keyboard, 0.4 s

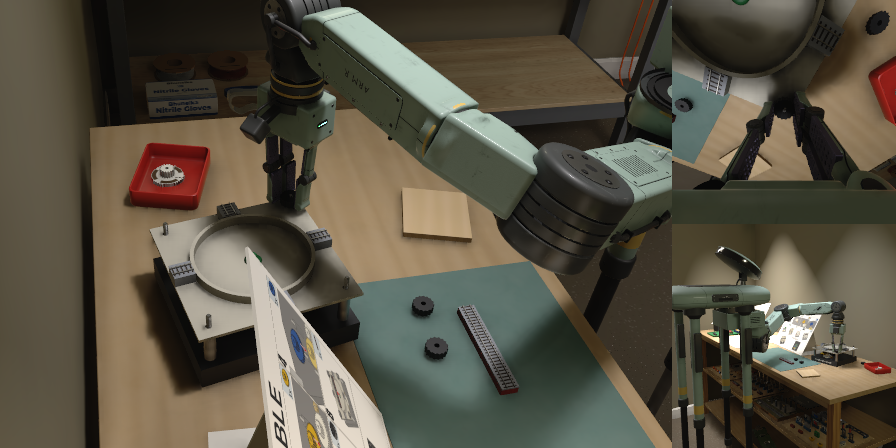R -14 597 801, 0 100 0, -77 0 64, 24. Base. Camera 703, 5 63 78, 100 -7 0

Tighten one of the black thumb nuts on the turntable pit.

> e47 x24
